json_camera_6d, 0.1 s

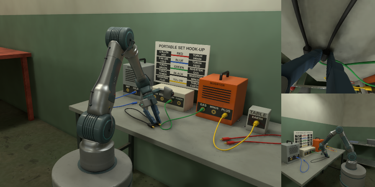R 101 163 1320, 36 93 -11, 80 -25 54, 18. Base. Camera 1405, 2 -96 -29
{"arm": {"position": [0.101, 0.163, 1.320], "rotation": [-0.471, 0.285, 0.835, 0.805, -0.249, 0.539], "gripper": 0.018}, "base": [0.000, 0.000, 0.000]}

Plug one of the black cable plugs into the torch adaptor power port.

{"arm": {"position": [0.103, 0.141, 1.314], "rotation": [-0.477, 0.287, 0.831, 0.800, -0.250, 0.546], "gripper": 0.000}, "base": [0.000, 0.000, 0.000]}
